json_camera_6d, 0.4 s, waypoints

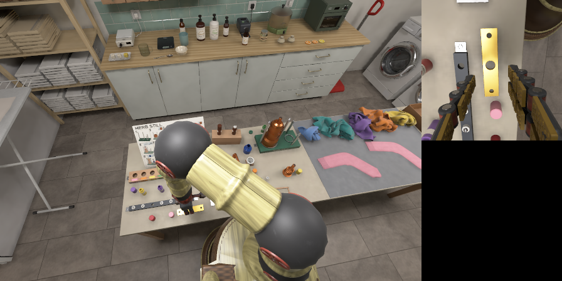R -116 347 941, 0 54 84, 20 83 -53, 49. Base. Camera 1895, 0 -54 -84
{"arm": {"position": [-0.116, 0.347, 0.941], "rotation": [0.981, -0.166, 0.104, 0.195, 0.825, -0.530], "gripper": 0.049}, "base": [0.000, 0.000, 0.000]}

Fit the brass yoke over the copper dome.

{"arm": {"position": [-0.122, 0.349, 0.943], "rotation": [0.981, -0.171, 0.096, 0.196, 0.825, -0.531], "gripper": 0.049}, "base": [0.000, -0.001, 0.000]}
